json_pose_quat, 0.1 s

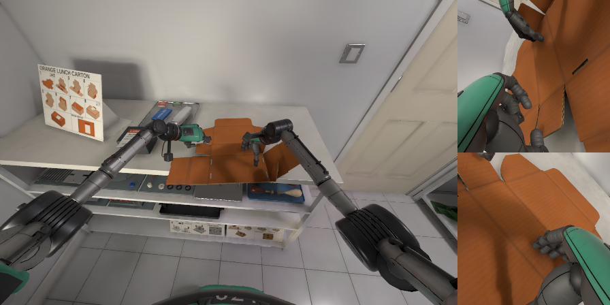R 592 -56 921, -8 7 -99, 90 44 -4, 89, tips 15 -5 124, 22 99 126, 5 99 125, -12 100 122, -28 98 105. L 632 167 936, 47 -2 -88, -27 95 -17, 17, tips 17 -26 106, 17 -72 108, 6 -44 74, -10 -40 66, -21 -39 60. Base. Head 3 43. Camera 92 4 1426, 71 4 -70, 6 -100 0
{"right": {"position": [0.592, -0.056, 0.921], "rotation": [0.053, -0.530, -0.847, -0.007], "gripper": 0.089, "thumb": [0.015, -0.005, 0.124], "index": [0.022, 0.099, 0.126], "middle": [0.005, 0.099, 0.125], "ring": [-0.012, 0.100, 0.122], "little": [-0.028, 0.098, 0.105]}, "left": {"position": [0.632, 0.167, 0.936], "rotation": [0.239, -0.152, 0.958, -0.050], "gripper": 0.017, "thumb": [0.017, -0.026, 0.106], "index": [0.017, -0.072, 0.108], "middle": [0.006, -0.044, 0.074], "ring": [-0.010, -0.040, 0.066], "little": [-0.021, -0.039, 0.060]}, "base": [0.000, 0.000, 0.000], "head": [0.058, 0.752]}

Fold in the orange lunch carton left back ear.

{"right": {"position": [0.590, -0.057, 0.911], "rotation": [0.065, -0.529, -0.846, 0.007], "gripper": 0.092, "thumb": [0.015, -0.006, 0.125], "middle": [0.004, 0.104, 0.126], "little": [-0.027, 0.100, 0.105]}, "left": {"position": [0.632, 0.177, 0.916], "rotation": [0.241, -0.147, 0.957, -0.069], "gripper": 0.019, "thumb": [0.017, -0.023, 0.107], "index": [0.016, -0.072, 0.108], "ring": [-0.010, -0.040, 0.065]}, "base": [0.000, 0.000, 0.001]}
